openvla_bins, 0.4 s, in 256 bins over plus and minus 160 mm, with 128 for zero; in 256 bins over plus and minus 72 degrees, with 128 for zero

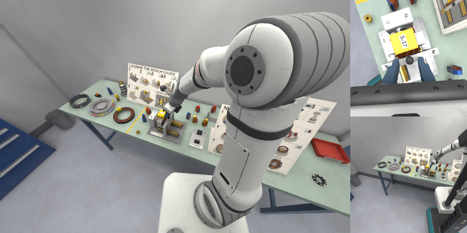R -38 -18 693, -29 45 85, 56 -64 53, 37. Base. Head 4 49. Camera 684, 0 -65 -76

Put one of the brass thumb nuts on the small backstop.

109 113 101 127 103 93 86 128 128 128 128 128
